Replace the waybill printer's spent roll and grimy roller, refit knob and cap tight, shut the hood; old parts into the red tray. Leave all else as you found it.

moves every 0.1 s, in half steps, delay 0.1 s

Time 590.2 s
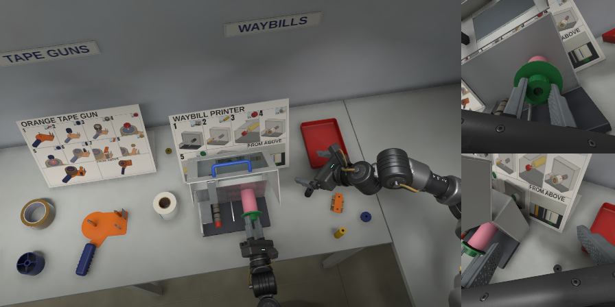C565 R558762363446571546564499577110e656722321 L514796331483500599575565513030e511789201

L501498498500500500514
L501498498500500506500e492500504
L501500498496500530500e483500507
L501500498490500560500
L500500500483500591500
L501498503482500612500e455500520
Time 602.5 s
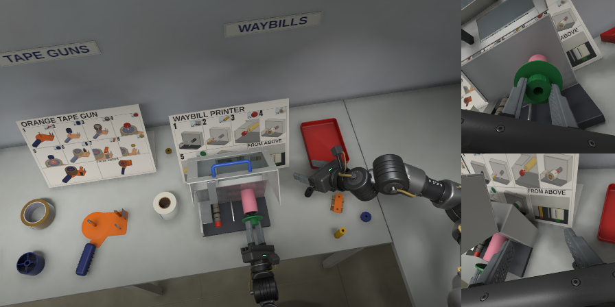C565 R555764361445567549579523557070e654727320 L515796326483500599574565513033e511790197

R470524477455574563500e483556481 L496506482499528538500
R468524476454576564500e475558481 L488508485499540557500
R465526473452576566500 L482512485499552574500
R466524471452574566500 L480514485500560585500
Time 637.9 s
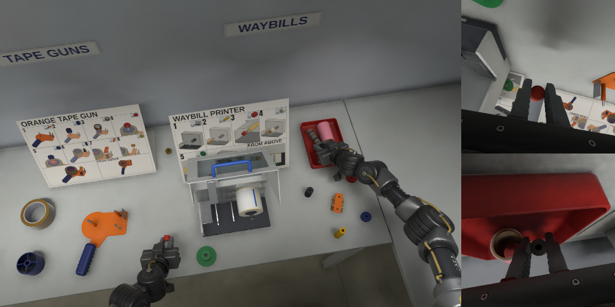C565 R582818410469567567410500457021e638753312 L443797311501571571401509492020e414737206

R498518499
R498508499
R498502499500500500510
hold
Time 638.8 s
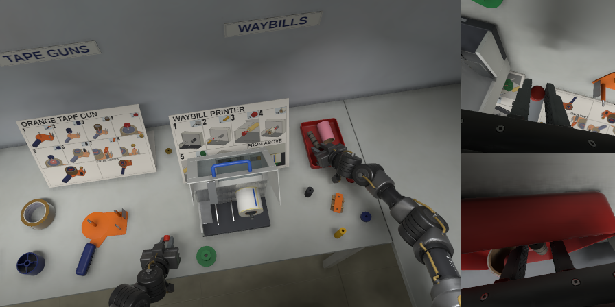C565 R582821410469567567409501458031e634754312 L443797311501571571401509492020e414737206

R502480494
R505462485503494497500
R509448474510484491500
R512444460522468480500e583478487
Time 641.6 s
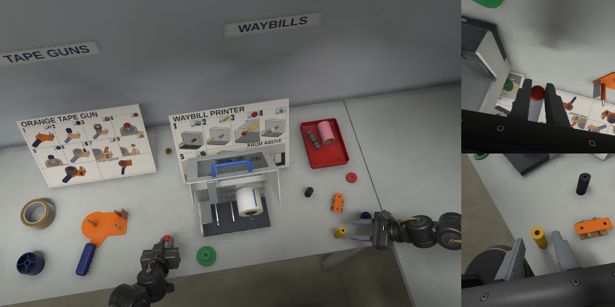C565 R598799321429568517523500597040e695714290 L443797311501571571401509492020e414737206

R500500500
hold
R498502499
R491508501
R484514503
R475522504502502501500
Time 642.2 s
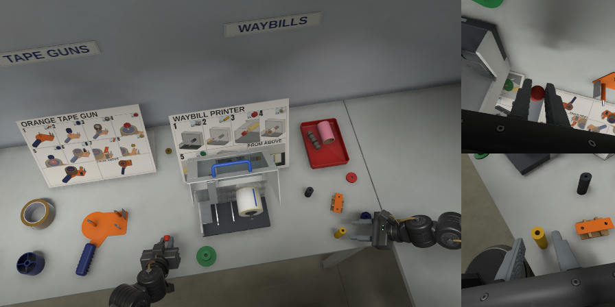C565 R597799321429568517523500597040e694715290 L443797311501571571401509492020e414737206

R473526505e479528518
R471528505e478526520
R477520505
R487512502
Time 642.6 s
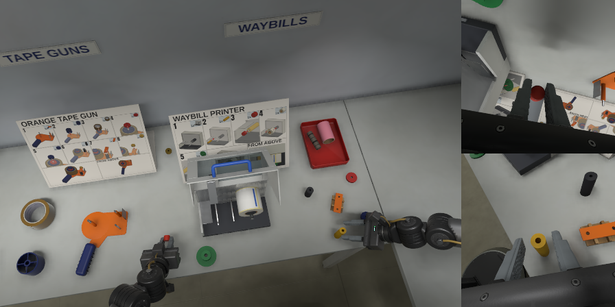C565 R592804322429568518524500597040e690720293 L443797311501571571401509492020e414737206

R496506501
hold
hold
R498500499499500502460
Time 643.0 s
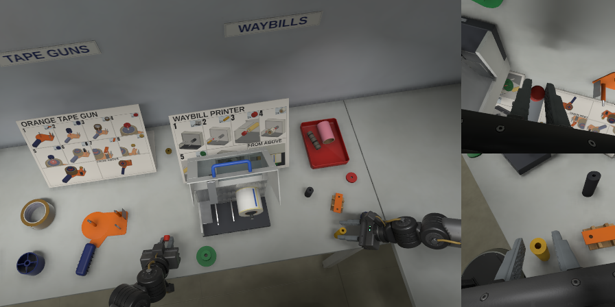C565 R590806322429568518524500597040e689722294 L443797311501571571401509492020e414737206

hold
hold
hold
hold
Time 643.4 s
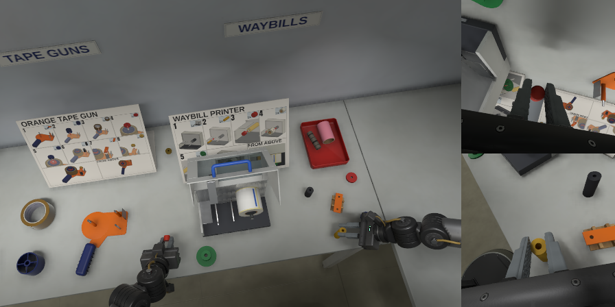C565 R590806322428568518524500597021e689722294 L443797311501571571401509492020e414737206

hold
R500492500498502499500
R496482499496504501500
R482472496489516502500
R466468494477532505500
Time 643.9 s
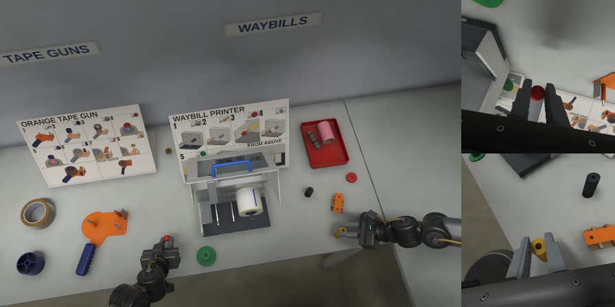C565 R589804322429568518526502596020e689722294 L443797311501571571401509492020e414737206

R444470491463552510500
R426476489450566514500
R412484486442578520500
R408490485440584521500
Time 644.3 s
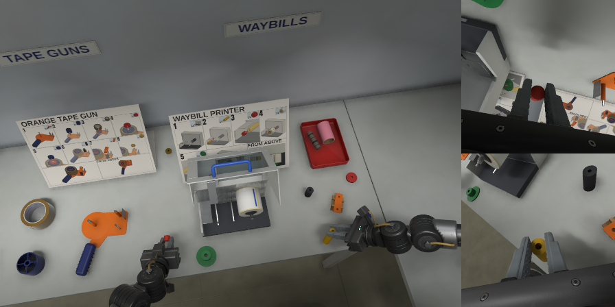C565 R577798320432569525559530575020e685725297 L443797311501571571401509492020e414737206

R405498481439586523500
R404500483443586524500e399568545
R403506481444588527500
R405508481446586528500
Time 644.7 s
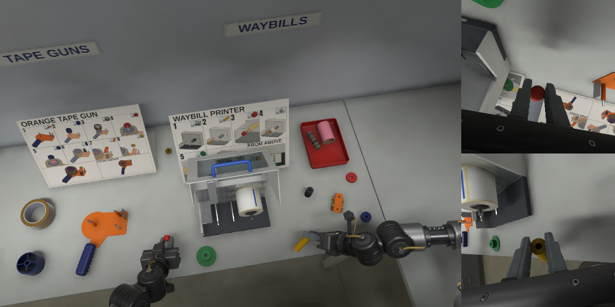C565 R558798317439570536578562512020e669739305 L444797311501571571401509492020e414737206

R404512479449588531500
R404514477450590533500
R409518475454590535500
R409518476457592538500
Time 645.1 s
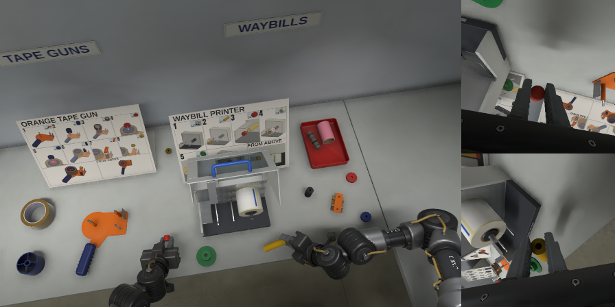C565 R538801313448572546549569446020e643753310 L443797311501571571401509492020e414737206

R413520476459592539500
R413518476463592540500
R413516476468592544500
R412514480471592545500
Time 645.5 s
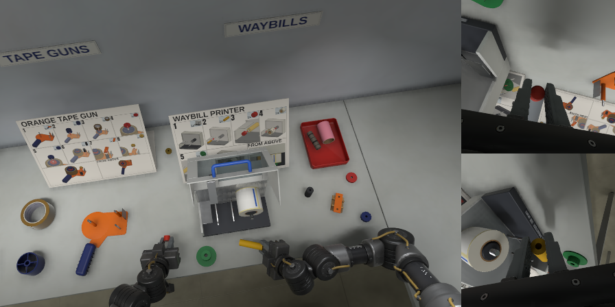C565 R520805308461574555484554417020e618769300 L444797311501571571401509492020e414737206

R414516480473592546500
R414514478475592548500
R417510484482588547500
R422508487487584544500
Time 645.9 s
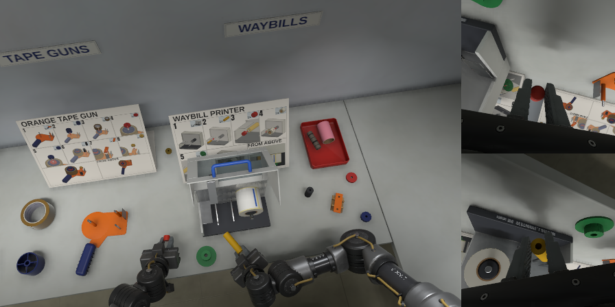C565 R502808304476574563423525442020e591767298 L443797311501571571401509492020e414737206

R433506498489570537500
R450504504493550527500
R471504509496530518500
R488502509
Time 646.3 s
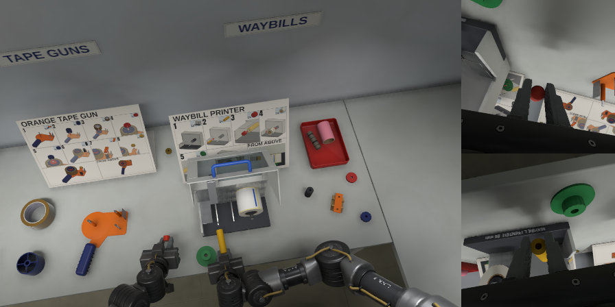C565 R489809304489574567402502481020e572764289 L443798311501571571401509492020e414737206

hold
R501500503499500502500
hold
R500500500
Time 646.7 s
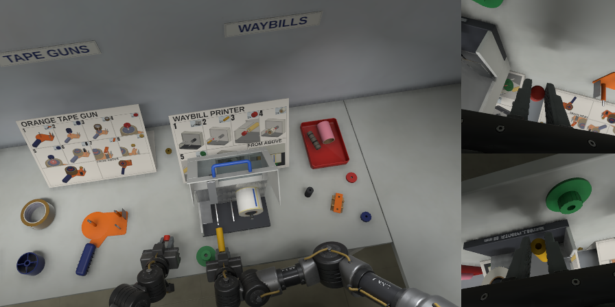C565 R489809305489574567401499484020e570763288 L443797311501571571401509492020e414737206

hold
R499500502
R500500506
R499502510
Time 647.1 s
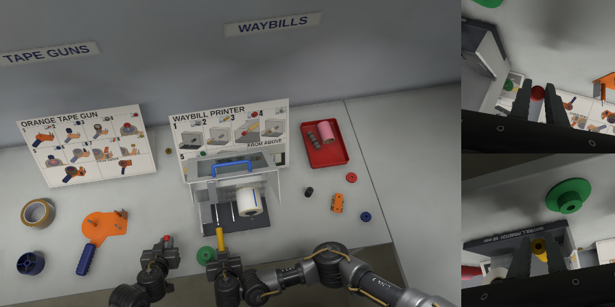C565 R489809305489574567401499484020e570763288 L443797311501571571401509492020e414737206

R498502516500498500500
R497502520
R496500522
R497500520
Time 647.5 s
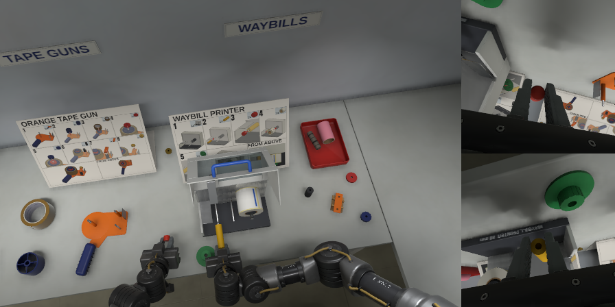C565 R488809308488574566401499483020e570763288 L443797311501571571401509492020e414737206

R496500518
R499500515
R499498510
R500498506
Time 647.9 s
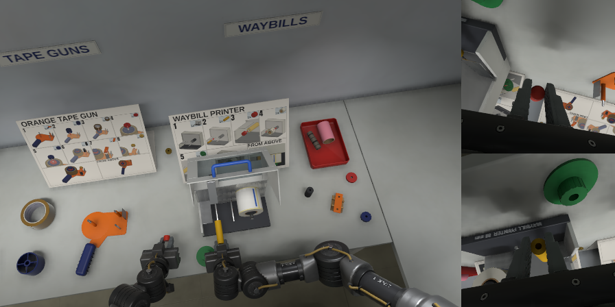C565 R488809312488574566401499483020e570763288 L443797311501571571401509492020e414737206

hold
hold
hold
R500500506
R497500516
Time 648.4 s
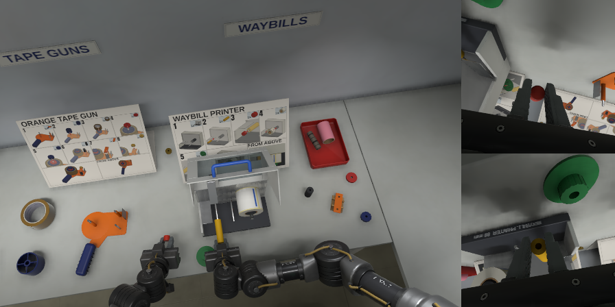C565 R487809312488574566401499483020e570763289 L443797311501571571401509492020e414737206

R495500532
R493498544
R492498552
R492498552
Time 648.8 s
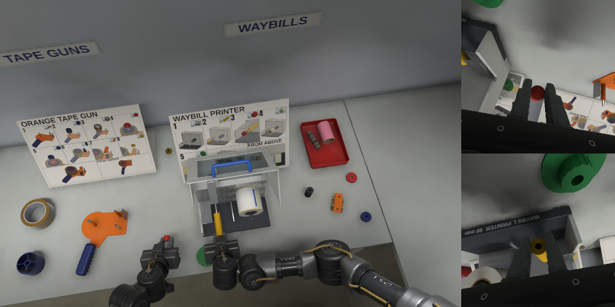C565 R486809319488574566401499483020e570762289 L443797311501571571401509492020e414737206

R493500544
R494498534
R495498520
R499498510
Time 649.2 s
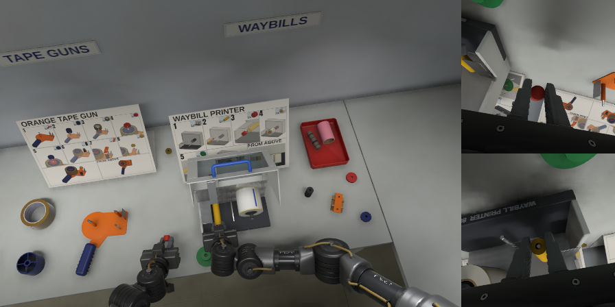C565 R485809328488574566401499483020e569761290 L443797311501571571401509492020e414737206

hold
R499500502500500500515
R500500500
hold
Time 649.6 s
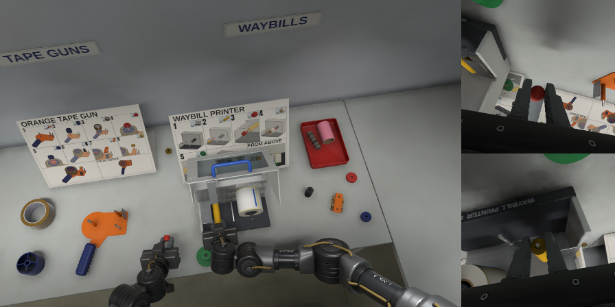C565 R485809329488574566401499483023e569760290 L443797311501571571401509492020e414737206

hold
hold
hold
hold
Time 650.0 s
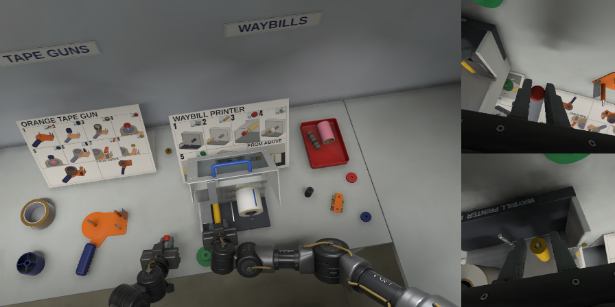C565 R485809329488574566401499483035e568760290 L443797311501571571401509492020e414737206

hold
hold
hold
hold
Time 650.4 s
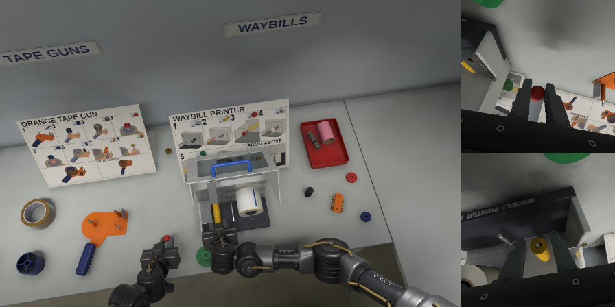C565 R485809329488574566401499483035e568760290 L443797311501571571401509492020e414737206

hold
hold
hold
hold
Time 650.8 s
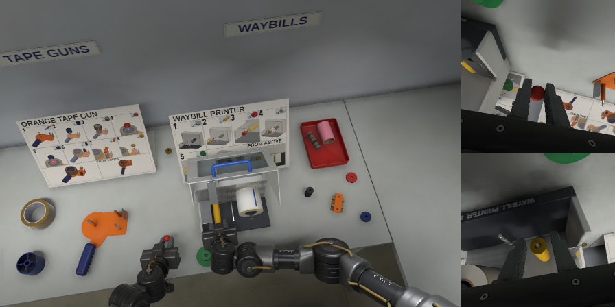C565 R485809329488574566401499483035e568760290 L443797311501571571401509492020e414737206

hold
hold
hold
hold
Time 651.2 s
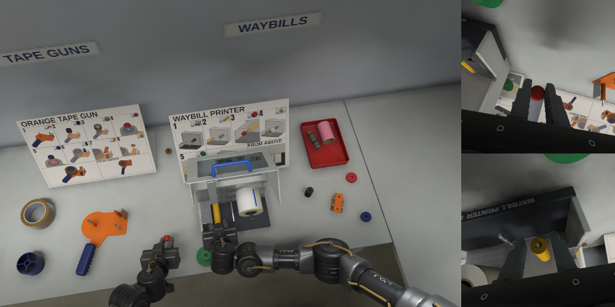C565 R485809329488574566401499483035e568760290 L443797311501571571401509492020e414737206

hold
hold
hold
hold
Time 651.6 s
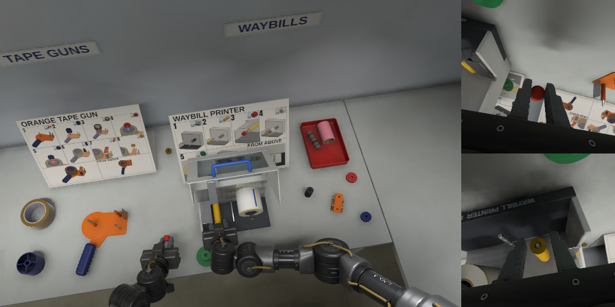C565 R485809329488574566401499483035e568760290 L443797311501571571401509492020e414737206

hold
hold
hold
hold
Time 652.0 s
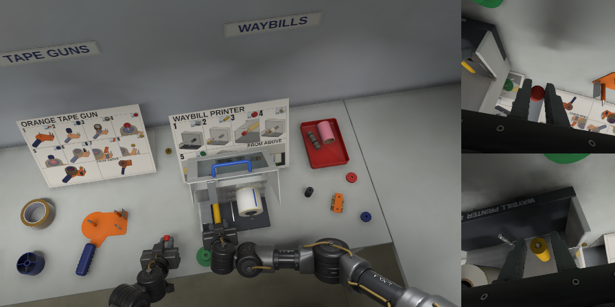C565 R485809329488574566401499483035e568760290 L443797311501571571401509492020e414737206

hold
hold
hold
hold
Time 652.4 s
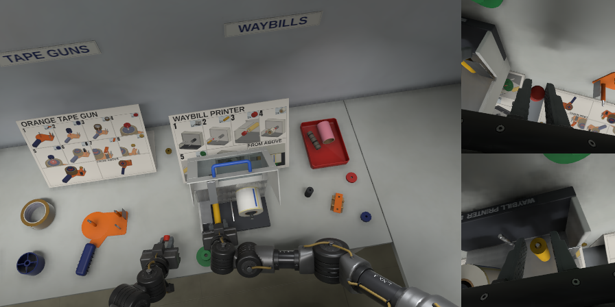C565 R485809329488574566401499483035e568760290 L443797311501571571401509492020e414737206

hold
hold
hold
hold
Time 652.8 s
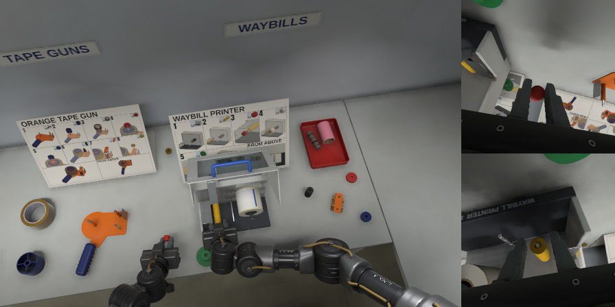C565 R485809329488574566401499483035e568760290 L443797311501571571401509492020e414737206

hold
hold
hold
hold
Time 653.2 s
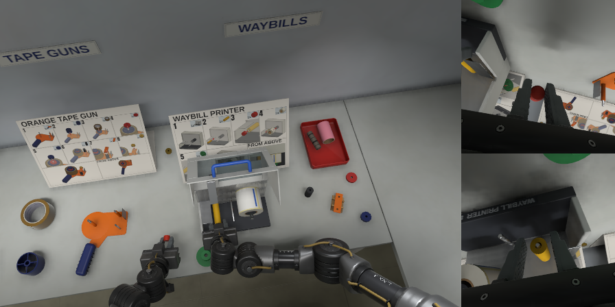C565 R485809329488574566401499483035e568760290 L443797311501571571401509492020e414737206

hold
hold
hold
hold
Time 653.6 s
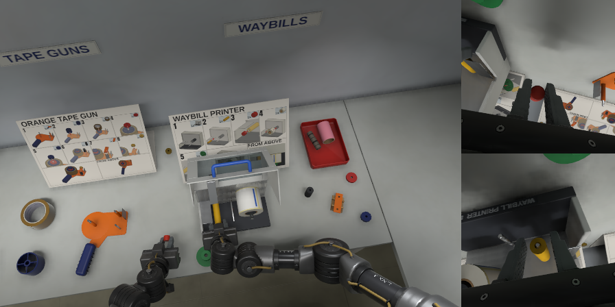C565 R485809329488574566401499483035e568760290 L443797311501571571401509492020e414737206

hold
hold
R503494492 L511502500
R505488485 L526504499502498501500
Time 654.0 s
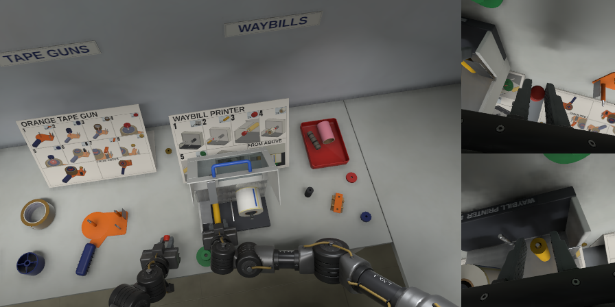C565 R485809329488574566401499483035e568760290 L443797311501571571401509492020e414737206

R519482475498496499500 L549508498505498504500
R537480468496494499500 L568510499507496505500e519528513
R564486469492490497500 L589512499508496507500e529540521
R584494477491488497500 L601514502510494508500e539552527
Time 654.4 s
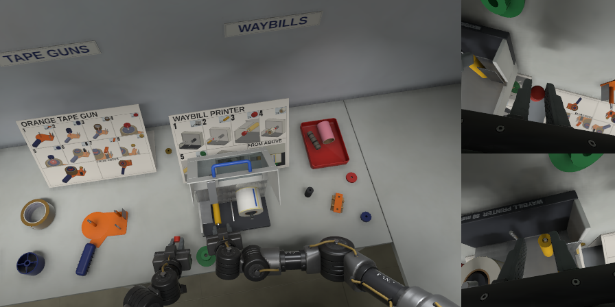C565 R489806323486575565402499480035e573762292 L454799311498568573401507490020e417741207

R603502490491488495500 L608520506508494507500
R609504502491488495540 L604522513504494506500
R611502516491490495540 L592528522501494504500
R611502528493492495540 L581530528497494503500e562540560
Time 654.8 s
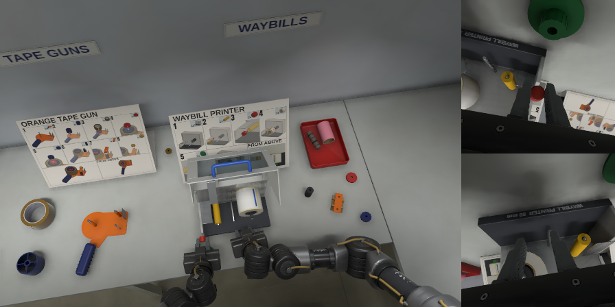C565 R510806321483580558404501471042e593770294 L475803313492565575401503487020e426752214

R608498538495494496540 L562528530497494503500
R605496545497494497540 L540520531497496503500
R600494552498496499532 L520514522
R594492558502496501500 L506504513
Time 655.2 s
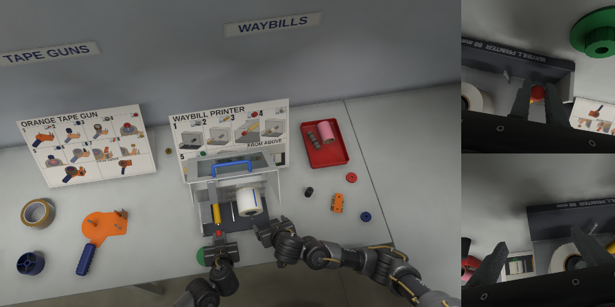C565 R532805329482582554406501466100e614777289 L486809319488567573401500483020e437758224

R587488567505496504500 L501500504
R580484575506498506500
R572480585509504512500
R561476591511508517500e477518452
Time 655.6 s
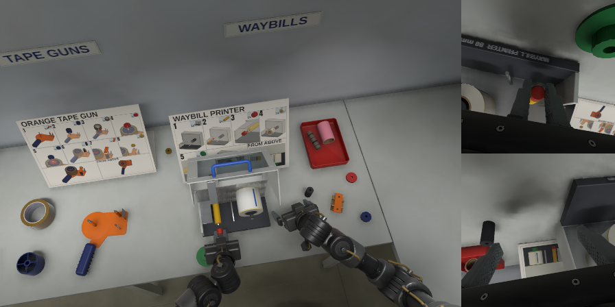C565 R549802343477580555407498464110e623784275 L487809320488567573401500483020e439759226

R547476591512510519500e467510474
R534476584510510519500e467502493
R522482565508510513500e478498507
R511486542505506510500e490496509
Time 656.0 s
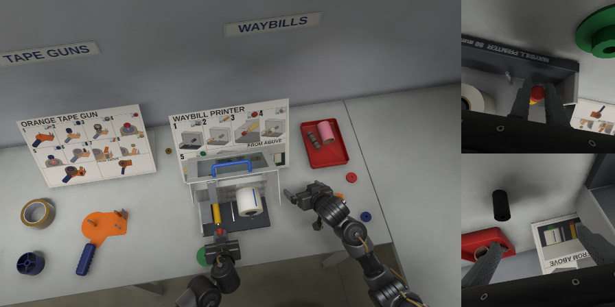C565 R558798360472573562405489470110e616787267 L487809320488567573401500483020e439759226

R503492520504504506500e498498506 L500500500
Re503500503
hold
hold
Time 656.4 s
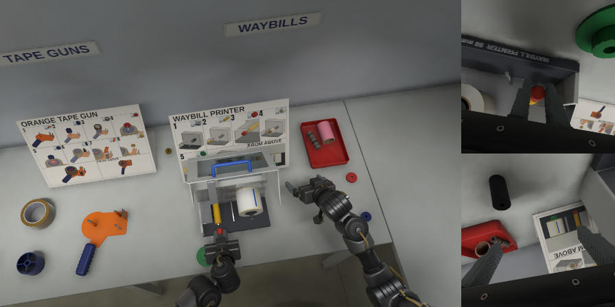C565 R559797364471571565405487472110e615787268 L487809320488567573401500483020e439759226

R500500500
hold
hold
hold
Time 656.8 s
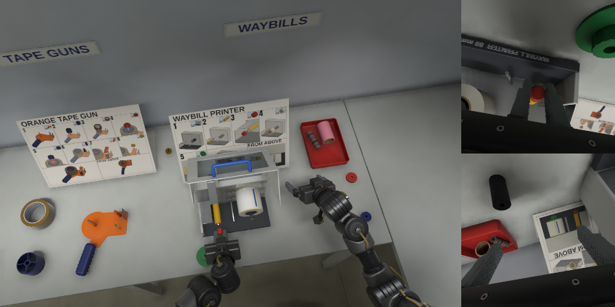C565 R559797364471571565405487472110e615787269 L487809320488567573401500483020e439759226

hold
hold
hold
hold
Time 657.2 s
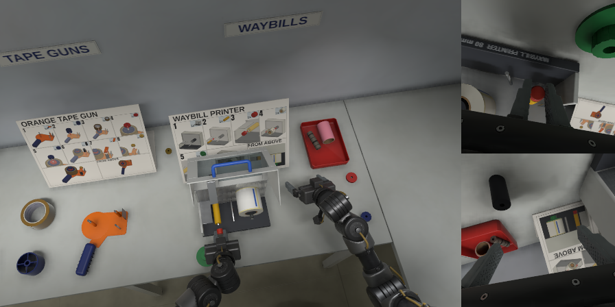C565 R559797364471571565405487472110e615787269 L487809320488567573401500483020e439759226

hold
hold
L499500504
L497500508
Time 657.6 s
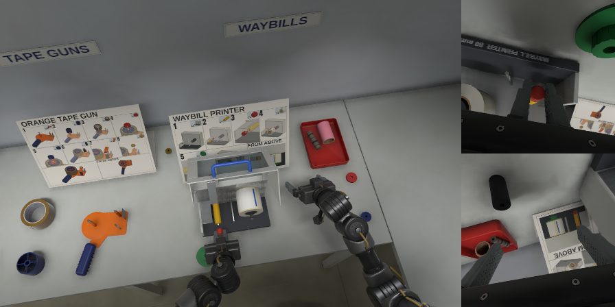C565 R559797364471571565405487472110e615787269 L487809320488567573401500483020e439759226

L498502512
L498502516
L498500518500498500500
L496500518
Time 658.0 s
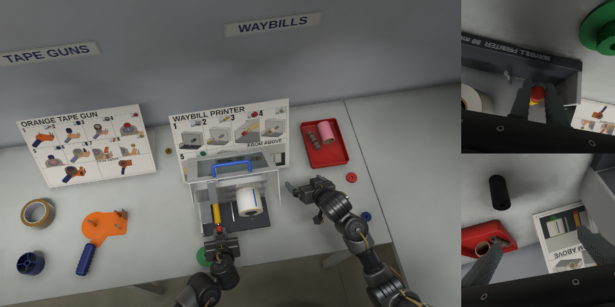C565 R559797364471571565405487472110e615787269 L486810323488567573401500483020e440759227

L496500511
L497500509
hold
L497500509
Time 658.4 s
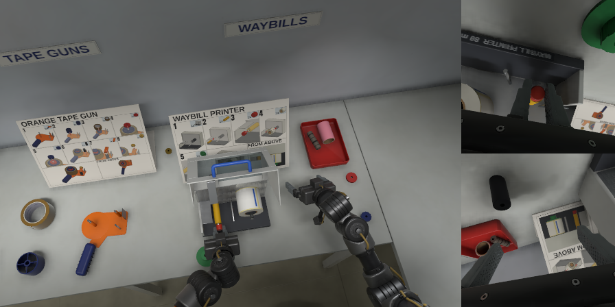C565 R559796364471570565405487472110e615787269 L486809324487567573402500483020e441759228

hold
hold
hold
L497500508
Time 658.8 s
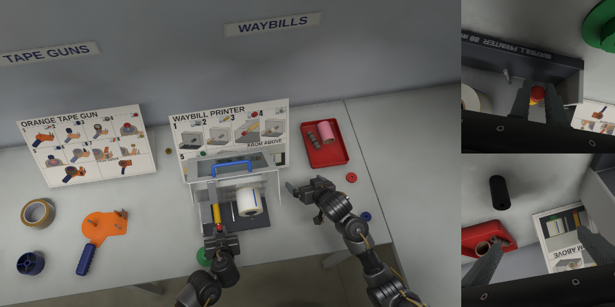C565 R559797364471570565405487472110e615787269 L486809324487567573402500483020e441759228

L498500506
L497500501
L499500497
L499500496
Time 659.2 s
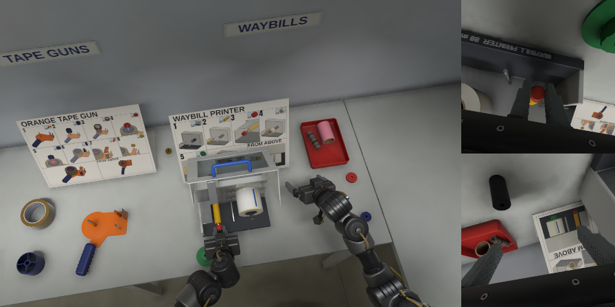C565 R559797364471571565405487472110e615787269 L486809324487567573402500483020e441759228

L500500494
hold
L501500496
hold
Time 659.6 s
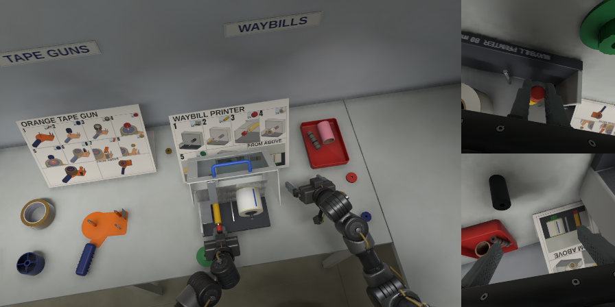C565 R559797364471571565405487472110e615787269 L486809323487567573402500483020e440759227

hold
hold
hold
hold
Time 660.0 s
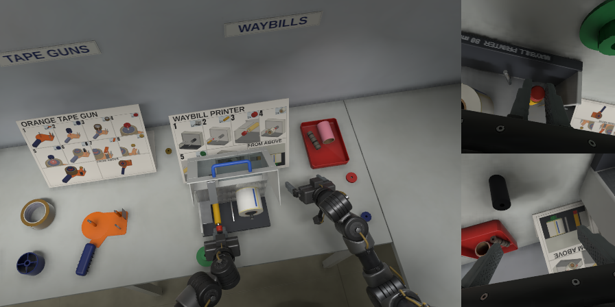C565 R559797364471571565405487472110e615787269 L486810323487567573402500482020e440759227

hold
L499500502
hold
L498500506
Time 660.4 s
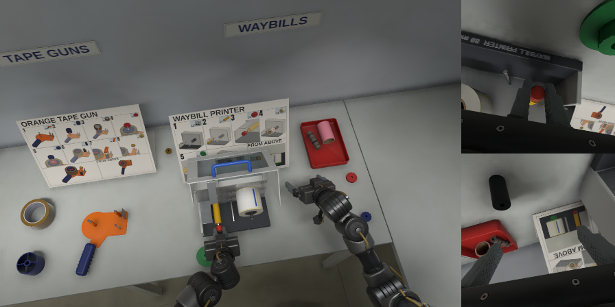C565 R559797364471571565405487472110e615787269 L486810323487567573402500482020e440759227

L499498508
L499498508
L499500508
L499500508
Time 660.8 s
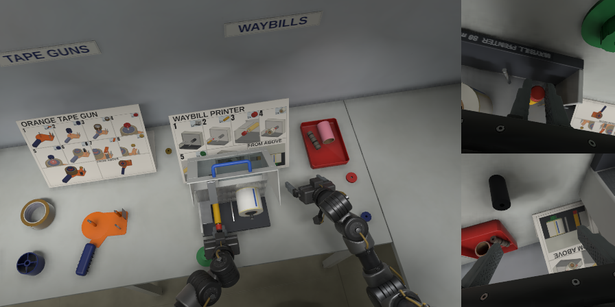C565 R559797364471571565405487472110e615787269 L486809324487567573402500482020e441760227

L500500506
L501500503
hold
hold
